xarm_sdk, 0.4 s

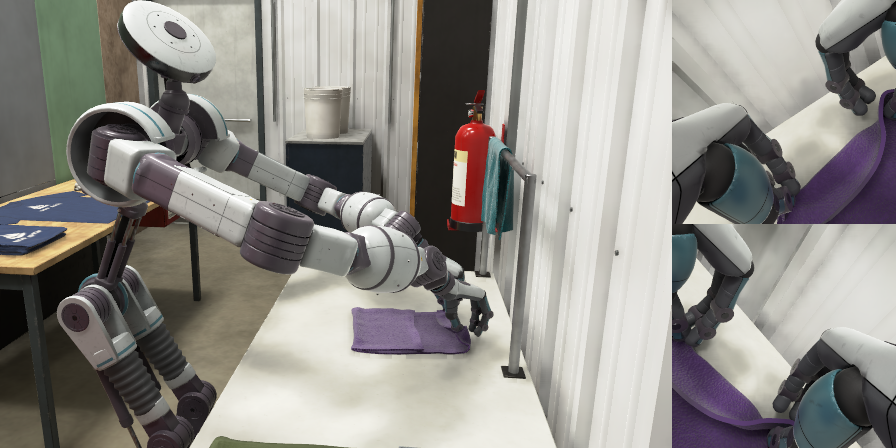R 871 -11 838, 15 10 -98, 84 51 18, 17, tips 22 39 153, 30 76 155, 6 76 155. L 823 138 840, 10 0 -99, -99 -2 -10, 0, tips 22 -56 151, 33 -65 154, 6 -65 152. Base. Camera 739 -1475 1502, -14 96 -26, 99 15 0
right.set_servo_cartesian([871.1, -11.3, 838.1, 169.6, -0.2, 121.0])
right.set_gripper_position(121)
right.move_thumb(21.8, 38.9, 153.2)
right.move_index(29.8, 76.2, 154.6)
right.move_middle(5.6, 76.3, 154.5)
left.set_servo_cartesian([823.3, 137.9, 840.5, -174.2, 0.0, -89.1])
left.set_gripper_position(0)
left.move_thumb(22.1, -55.6, 150.6)
left.move_index(32.9, -64.6, 153.6)
left.move_middle(5.6, -64.7, 152.5)
base.move(0.0, 0.0, 0.0)

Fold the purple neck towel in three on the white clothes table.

right.set_servo_cartesian([865.9, -14.2, 837.5, 168.6, -0.1, 121.0])
right.set_gripper_position(24)
right.move_thumb(20.9, 45.3, 153.2)
right.move_index(29.8, 67.9, 154.7)
right.move_middle(5.6, 68.4, 154.6)
left.set_servo_cartesian([823.4, 137.9, 840.4, -174.2, 0.0, -89.1])
left.move_thumb(25.6, -79.9, 138.9)
left.move_index(29.1, -47.1, 145.2)
left.move_middle(6.4, -57.2, 148.7)
